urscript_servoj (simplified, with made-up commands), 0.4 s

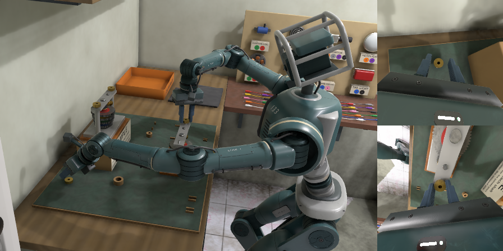R joints 109 17 -94 89 -72 92 -54, 448 -22 166, 1 0 -100, 80 59 0, 27. L joints 85 32 -87 40 -89 45 -7, 758 324 60, 65 -14 -75, -22 -98 -1, 42. Torso joints 285. Base. Camera 134 1255 825, 20 -86 -46, -96 -27 8
right: servoj([1.9016, 0.2981, -1.6371, 1.5613, -1.2611, 1.6071, -0.9492])
right: rq_move(192)
left: servoj([1.4771, 0.5526, -1.5250, 0.6908, -1.5476, 0.7805, -0.1173])
left: rq_move(159)
set_torso([0.285])
set_base([0.000, 0.000, 0.0000])

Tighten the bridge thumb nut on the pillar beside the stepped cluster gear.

right: servoj([1.9757, 0.2905, -1.7334, 1.5609, -1.1868, 1.5375, -0.1065])
right: rq_move(201)
set_base([0.000, 0.000, -0.0001])
